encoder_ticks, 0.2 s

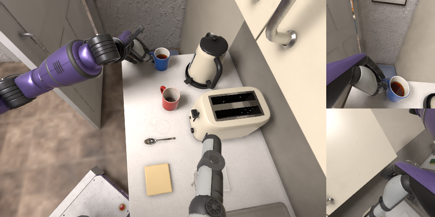R joints 149 39 -113 144 -109 116 21, 624 -360 480, 94 -1 -35, -1 -100 0, 168, tips 26 -19 216, 37 182 218, 7 183 219, -22 184 213, -49 181 180. L joints 57 15 -44 89 8 -95 114, 995 182 56, 49 -37 -79, -45 -88 13, 14, tips 27 -62 218, 37 -102 219, 7 -101 219, -22 -102 213, -48 -104 191. Torso joints 449. Camera 536 -227 726, 36 23 -91, 60 -80 4
3745,2496,767,3683,804,3373,2288,168,26,-19,216,37,182,218,7,183,219,-22,184,213,-49,181,180,2698,2224,1549,3059,2139,968,3347,14,27,-62,218,37,-102,219,7,-101,219,-22,-102,213,-48,-104,191,449

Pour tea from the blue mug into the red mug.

3745,2496,767,3683,804,3373,2288,168,26,-18,216,37,182,218,7,183,219,-22,184,213,-49,181,180,2700,2221,1548,3055,2137,970,3347,7,27,-66,218,37,-98,219,7,-96,219,-22,-97,213,-48,-98,191,449
